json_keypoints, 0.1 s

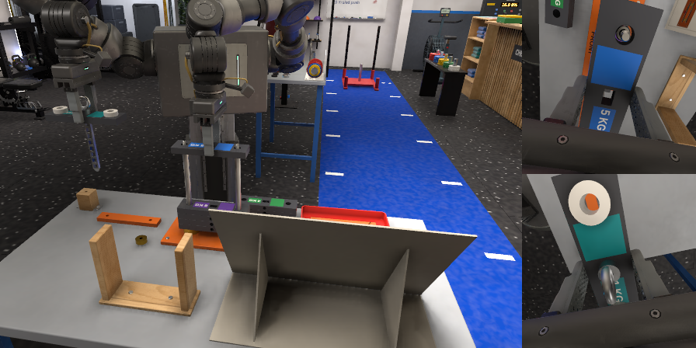R 425 -335 327, 0 0 -100, 93 -36 0, 50. L 524 -46 263, 0 0 -100, 93 -36 0, 50. Base. Camera 1349 -108 591, -88 19 -44, 21 98 1
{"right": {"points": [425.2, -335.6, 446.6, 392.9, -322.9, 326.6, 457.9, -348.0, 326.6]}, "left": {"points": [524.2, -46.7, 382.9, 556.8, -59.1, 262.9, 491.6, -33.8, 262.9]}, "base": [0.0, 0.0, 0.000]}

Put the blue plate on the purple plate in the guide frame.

{"right": {"points": [423.4, -334.5, 451.0, 395.9, -323.8, 330.9, 451.5, -345.4, 331.1]}, "left": {"points": [522.5, -45.6, 357.6, 550.4, -56.4, 237.6, 494.7, -34.7, 237.6]}, "base": [0.1, 0.0, 0.000]}
